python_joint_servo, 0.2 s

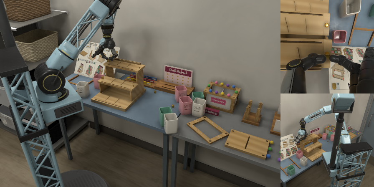R joints 4 46 57 105 -43 53 -47, 567 403 243, -3 6 -100, -49 87 7, 8, tips 0 -16 155, 30 120 161, 0 16 160, -30 120 161. Torso joints 599. Base. Camera -137 -1249 1020, 43 74 -52, 85 -52 -3
arm.servo_j([0.068, 0.799, 1.002, 1.837, -0.756, 0.933, -0.820])
arm.gripper.move(0.008)
arm.move_thumb(0.000, -0.016, 0.155)
arm.move_index(0.030, 0.120, 0.161)
arm.move_middle(0.000, 0.016, 0.160)
arm.move_ring(-0.030, 0.120, 0.161)
torso.move(0.599)
base.move(0.000, 0.000, 0.000)

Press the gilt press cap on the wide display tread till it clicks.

arm.servo_j([0.061, 0.811, 0.991, 1.837, -0.764, 0.923, -0.817])
arm.gripper.move(0.007)
arm.move_thumb(0.000, -0.016, 0.158)
arm.move_index(0.030, 0.124, 0.157)
arm.move_middle(0.000, 0.015, 0.160)
arm.move_ring(-0.030, 0.125, 0.156)
